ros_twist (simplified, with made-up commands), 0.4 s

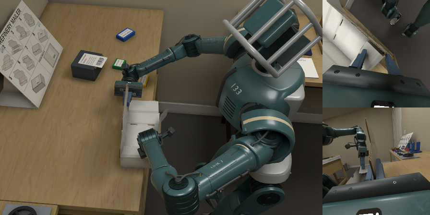R 491 -89 1001, -5 98 18, 100 4 6, 3. L 370 95 921, -5 -39 -92, -46 82 -33, 54. Base. Camera 319 939 2050, 2 -70 -72, -100 -7 3

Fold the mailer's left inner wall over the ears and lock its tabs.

right_twist: {linear: {x: 0.000, y: 0.000, z: 0.000}, angular: {x: 0.00, y: 0.00, z: 0.00}}
right_gripper: {position: 0.001}
left_twist: {linear: {x: 0.011, y: 0.005, z: -0.015}, angular: {x: 0.19, y: -0.13, z: -0.49}}
left_gripper: {position: 0.048}
cmd_vel: {linear: {x: 0.000, y: 0.000}, angular: {z: 0.000}}
